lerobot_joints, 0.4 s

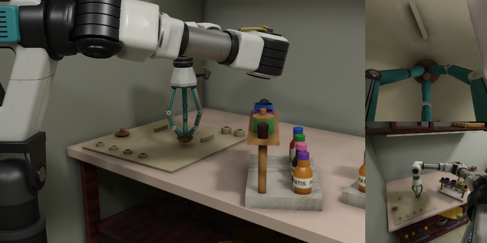R joints 64 61 -63 97 -103 94 27, 508 -311 49, 0 0 -100, -100 -8 0, 9, tips 0 -10 199, 9 6 199, -11 7 199. Torso joints 369. Base. Camera -901 -482 467, 96 12 -26, 12 -99 -3
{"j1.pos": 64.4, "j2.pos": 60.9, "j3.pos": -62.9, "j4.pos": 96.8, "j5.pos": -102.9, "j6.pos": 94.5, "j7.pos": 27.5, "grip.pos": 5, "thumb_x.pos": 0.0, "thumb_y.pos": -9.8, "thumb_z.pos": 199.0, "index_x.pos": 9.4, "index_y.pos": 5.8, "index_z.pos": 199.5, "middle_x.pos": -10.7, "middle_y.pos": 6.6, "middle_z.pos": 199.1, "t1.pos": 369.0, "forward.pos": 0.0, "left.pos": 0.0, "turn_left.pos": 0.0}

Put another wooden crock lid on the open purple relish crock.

{"j1.pos": 66.1, "j2.pos": 69.7, "j3.pos": -59.3, "j4.pos": 104.0, "j5.pos": -97.1, "j6.pos": 98.5, "j7.pos": 32.5, "grip.pos": 0, "thumb_x.pos": 0.0, "thumb_y.pos": -3.7, "thumb_z.pos": 197.1, "index_x.pos": 0.3, "index_y.pos": 0.2, "index_z.pos": 195.5, "middle_x.pos": -2.2, "middle_y.pos": 1.0, "middle_z.pos": 195.2, "t1.pos": 369.0, "forward.pos": 0.0, "left.pos": 0.0, "turn_left.pos": 0.0}
